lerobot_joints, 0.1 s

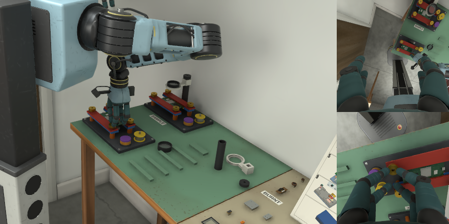R joints 82 33 -117 125 -115 69 -136, 296 -83 76, 0 0 -100, 58 81 0, 12, tips 19 -14 132, 19 15 132, -19 9 131, -19 -10 131. L joints 128 36 -97 104 -57 97 -22, 397 107 438, 0 0 -100, 0 -100 0, 112, tips 19 66 131, 19 -66 131, -19 -66 131, -19 66 131. Torso joints 755. Base. Camera -736 -825 759, 79 42 -45, 50 -86 8
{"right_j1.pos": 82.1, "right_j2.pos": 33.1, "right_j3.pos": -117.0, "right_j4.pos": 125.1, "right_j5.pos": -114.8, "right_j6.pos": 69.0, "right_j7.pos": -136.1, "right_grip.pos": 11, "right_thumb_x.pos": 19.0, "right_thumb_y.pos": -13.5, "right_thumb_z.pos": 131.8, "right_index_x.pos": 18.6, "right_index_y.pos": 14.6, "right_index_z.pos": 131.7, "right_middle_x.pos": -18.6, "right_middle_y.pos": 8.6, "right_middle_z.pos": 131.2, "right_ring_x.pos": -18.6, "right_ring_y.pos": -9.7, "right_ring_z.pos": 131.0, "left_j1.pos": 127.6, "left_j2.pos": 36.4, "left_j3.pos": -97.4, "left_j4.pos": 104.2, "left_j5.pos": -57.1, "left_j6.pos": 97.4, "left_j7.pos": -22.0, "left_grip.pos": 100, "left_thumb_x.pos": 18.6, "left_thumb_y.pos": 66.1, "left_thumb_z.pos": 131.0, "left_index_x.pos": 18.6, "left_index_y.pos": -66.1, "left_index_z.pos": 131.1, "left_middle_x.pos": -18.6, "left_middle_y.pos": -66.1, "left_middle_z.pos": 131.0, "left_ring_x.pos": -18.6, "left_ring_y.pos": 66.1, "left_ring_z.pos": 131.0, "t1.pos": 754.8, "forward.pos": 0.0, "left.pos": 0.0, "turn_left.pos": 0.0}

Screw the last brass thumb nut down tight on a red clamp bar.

{"right_j1.pos": 79.1, "right_j2.pos": 34.9, "right_j3.pos": -115.3, "right_j4.pos": 126.1, "right_j5.pos": -117.3, "right_j6.pos": 70.9, "right_j7.pos": -116.6, "right_grip.pos": 0, "right_thumb_x.pos": 19.1, "right_thumb_y.pos": -7.3, "right_thumb_z.pos": 131.5, "right_index_x.pos": 18.6, "right_index_y.pos": 8.1, "right_index_z.pos": 131.2, "right_middle_x.pos": -18.6, "right_middle_y.pos": 5.1, "right_middle_z.pos": 131.2, "right_ring_x.pos": -18.6, "right_ring_y.pos": -5.3, "right_ring_z.pos": 131.5, "left_j1.pos": 127.6, "left_j2.pos": 36.3, "left_j3.pos": -97.4, "left_j4.pos": 104.0, "left_j5.pos": -57.1, "left_j6.pos": 97.5, "left_j7.pos": -22.1, "left_grip.pos": 100, "left_thumb_x.pos": 18.6, "left_thumb_y.pos": 66.1, "left_thumb_z.pos": 131.0, "left_index_x.pos": 18.6, "left_index_y.pos": -66.1, "left_index_z.pos": 131.1, "left_middle_x.pos": -18.6, "left_middle_y.pos": -66.1, "left_middle_z.pos": 131.1, "left_ring_x.pos": -18.6, "left_ring_y.pos": 66.1, "left_ring_z.pos": 131.0, "t1.pos": 754.4, "forward.pos": 0.0, "left.pos": 0.0, "turn_left.pos": 0.0}
